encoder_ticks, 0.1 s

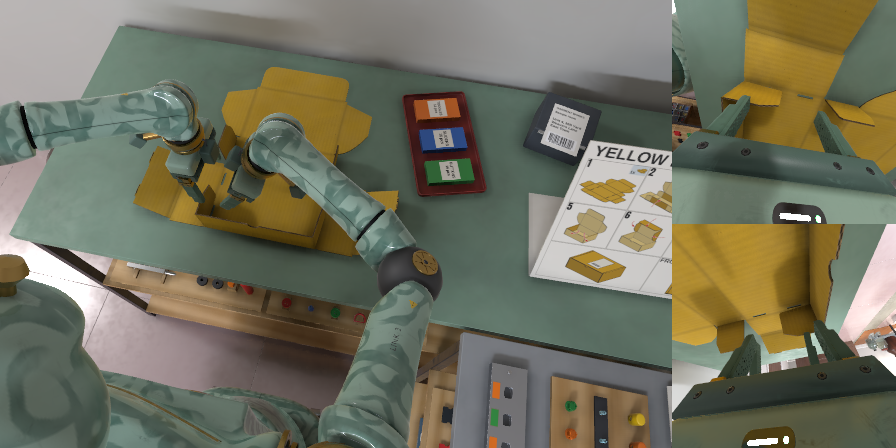R joints 74 15 -71 79 105 -82 -8, 532 47 108, 1 52 -85, -100 3 1, 80. L joints 97 23 -105 78 120 -87 -10, 550 114 85, -2 -4 -100, 100 -1 -2, 90. Torso joints 304. Base. Camera 145 -229 903, 40 8 -92, 20 -98 0
2892,2217,1240,2947,3238,1111,1957,80,3153,2305,856,2938,3409,1056,1932,90,304,0,0,2048

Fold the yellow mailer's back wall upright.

2848,2258,1234,3078,3189,1160,2020,80,3147,2308,853,2946,3390,1068,1936,90,304,0,0,2048
